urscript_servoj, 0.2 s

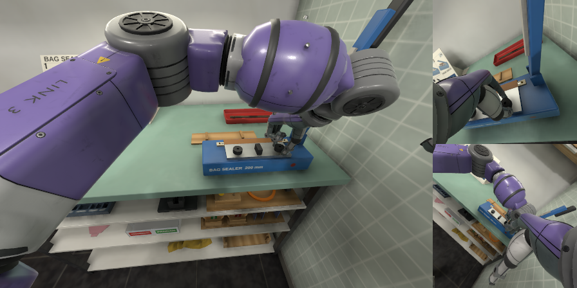R joints 64 145 13 131 -20 49 173, 338 -152 261, 0 0 -100, 80 60 -1, 96, tips 15 -12 123, 21 106 124, 4 106 125, -13 107 122. L joints 146 5 -101 85 78 -101 119, 579 -16 81, 0 0 -100, -72 -69 0, 10, tips 16 -29 124, 16 -65 125, 6 -43 74, -10 -41 65. Torso joints 240. Base. Head 22 37. Camera 215 32 334, 74 30 -61, 37 -93 0
servoj([1.1101, 2.5306, 0.2294, 2.2946, -0.3421, 0.8546, 3.0165]) # right
rq_move(0) # right
set_thumb([0.015, -0.012, 0.123]) # right
set_index([0.021, 0.106, 0.124]) # right
set_middle([0.004, 0.106, 0.125]) # right
set_ring([-0.013, 0.107, 0.122]) # right
servoj([2.5558, 0.0954, -1.7715, 1.4807, 1.3538, -1.7710, 2.0747]) # left
rq_move(227) # left
set_thumb([0.016, -0.029, 0.124]) # left
set_index([0.016, -0.065, 0.125]) # left
set_middle([0.006, -0.043, 0.074]) # left
set_ring([-0.010, -0.041, 0.065]) # left
set_torso([0.240])
set_base([0.000, 0.000, 0.0000])
set_head([0.3803, 0.6510])

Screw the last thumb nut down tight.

servoj([1.1099, 2.5294, 0.2269, 2.2967, -0.3439, 0.8524, 3.0158]) # right
servoj([2.5750, 0.1409, -1.7837, 1.5583, 1.3282, -1.6879, 1.9789]) # left
rq_move(255) # left
set_thumb([0.016, -0.043, 0.120]) # left
set_index([0.017, -0.051, 0.121]) # left
set_middle([0.006, -0.043, 0.071]) # left
set_ring([-0.010, -0.041, 0.063]) # left
set_base([0.000, 0.000, -0.0002])
